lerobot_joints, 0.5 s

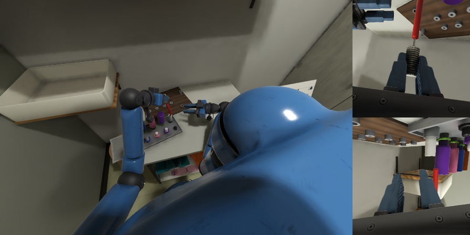R joints 59 4 119 76 -103 -71, 434 -395 917, 78 54 -32, -61 77 -19, 28. L joints -44 38 107 20 -95 -2, 477 -274 1046, 28 -74 -61, 87 46 -17, 20. Torso joints 542. Base. Head -38 52. Camera 89 -47 1460, 48 -38 -79, -62 -78 0
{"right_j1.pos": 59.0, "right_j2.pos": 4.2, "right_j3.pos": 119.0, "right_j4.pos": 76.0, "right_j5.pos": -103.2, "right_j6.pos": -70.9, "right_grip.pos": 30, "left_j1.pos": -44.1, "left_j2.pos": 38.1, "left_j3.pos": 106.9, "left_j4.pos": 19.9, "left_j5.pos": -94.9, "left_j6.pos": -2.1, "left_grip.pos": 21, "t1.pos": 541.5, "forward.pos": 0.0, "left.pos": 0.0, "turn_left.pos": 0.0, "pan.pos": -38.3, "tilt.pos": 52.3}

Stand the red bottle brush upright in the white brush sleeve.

{"right_j1.pos": 59.1, "right_j2.pos": 5.5, "right_j3.pos": 117.3, "right_j4.pos": 74.5, "right_j5.pos": -102.6, "right_j6.pos": -71.6, "right_grip.pos": 30, "left_j1.pos": -48.4, "left_j2.pos": 42.1, "left_j3.pos": 100.5, "left_j4.pos": 11.5, "left_j5.pos": -96.8, "left_j6.pos": -9.6, "left_grip.pos": 13, "t1.pos": 541.5, "forward.pos": 0.0, "left.pos": 0.0, "turn_left.pos": 0.0, "pan.pos": -38.3, "tilt.pos": 52.3}
